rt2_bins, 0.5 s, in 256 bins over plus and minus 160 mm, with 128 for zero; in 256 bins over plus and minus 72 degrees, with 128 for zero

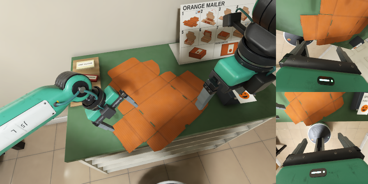R 402 -134 313, 0 0 -100, 0 -100 0, 110. L 523 96 139, -20 -48 -85, 28 -86 42, 110. Base. Camera 300 123 612, 52 -20 -83, -37 -93 -1

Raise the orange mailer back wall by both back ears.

0 128 128 128 128 128 128 0 150 156 124 159 113 132 0 128 128 128
